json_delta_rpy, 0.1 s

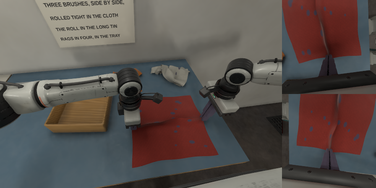R 373 -339 29, 0 0 -100, 100 -6 0, 2. L 386 -24 28, 0 0 -100, -100 5 0, 2. Base. Head -10 50. Camera 146 -14 522, 63 -11 -77, -18 -98 0

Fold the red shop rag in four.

{"right": {"position": {"x": -0.4, "y": 0.3, "z": 8.3}, "grip": 0.03}, "left": {"position": {"x": -0.9, "y": 0.5, "z": 8.9}, "grip": 0.03}}
